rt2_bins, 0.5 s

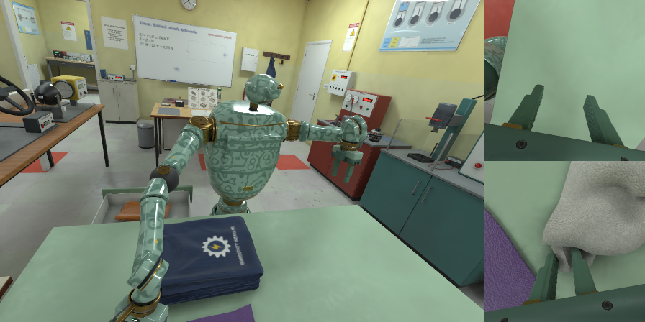R 644 -511 797, 23 -18 -95, -56 -83 2, 20. L 426 277 1080, 9 0 -100, 100 0 9, 54. Base. Camera 973 -462 1459, -82 41 -41, 39 91 13

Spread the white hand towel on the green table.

0 128 128 128 128 128 128 232 128 128 128 128 128 128 130 128 128 128
